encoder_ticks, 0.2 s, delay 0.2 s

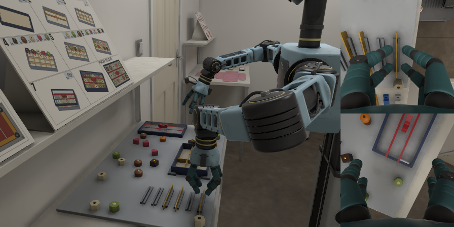R joints 105 86 -116 122 -100 56 -76, 462 -314 944, 38 18 -91, 42 -91 0, 112, tips 19 -66 131, 19 66 131, -19 66 131, -19 -66 131. L joints 91 71 -113 135 -106 74 -114, 329 231 878, 0 0 -100, -100 0 0, 14, tips 19 15 131, 19 -15 131, -19 -15 131, -19 15 131. Torso joints 709. Base. Camera 250 999 1364, 22 -92 -32, -97 -23 1
3248,3024,729,3436,905,2685,1179,112,19,-66,131,19,66,131,-19,66,131,-19,-66,131,3083,2853,762,3584,843,2893,753,14,19,15,131,19,-15,131,-19,-15,131,-19,15,131,709,0,0,2048

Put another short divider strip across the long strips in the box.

3244,3023,726,3434,901,2679,1180,112,19,-66,131,19,66,131,-19,66,131,-19,-66,131,3059,2825,729,3554,803,2852,767,14,19,15,131,19,-15,131,-19,-15,131,-19,16,131,712,0,0,2048
